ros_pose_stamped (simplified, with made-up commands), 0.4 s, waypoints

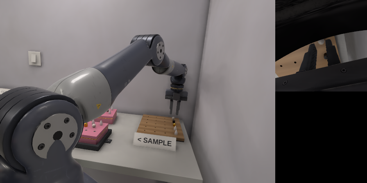R 727 -7 918, 1 0 -100, 40 -92 0, 21. Base. Camera -51 -260 1174, 83 52 -19, 54 -84 6
pose: {position: {x: 0.7272, y: -0.0073, z: 0.9184}, orientation: {x: -0.979, y: -0.204, z: -0.004, w: 0.002}}
gripper: {position: 0.0214}
base: {forward: 0.0000, left: 0.0000, turn_left: 0.000}

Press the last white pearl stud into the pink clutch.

pose: {position: {x: 0.7270, y: -0.0067, z: 0.8922}, orientation: {x: -0.979, y: -0.204, z: -0.004, w: 0.001}}
base: {forward: 0.0002, left: 0.0000, turn_left: 0.000}
